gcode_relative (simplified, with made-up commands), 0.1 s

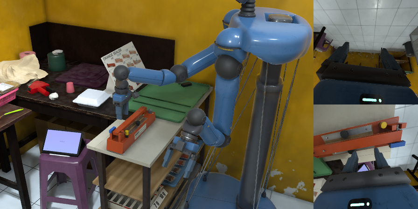R 569 214 144, 0 1 -100, 19 98 1, 49. L 227 543 119, 23 52 -82, -91 41 0, 94. Base. Camera 51 1581 932, 22 -87 -45, -97 -25 2

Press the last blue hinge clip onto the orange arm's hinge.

G4 P0
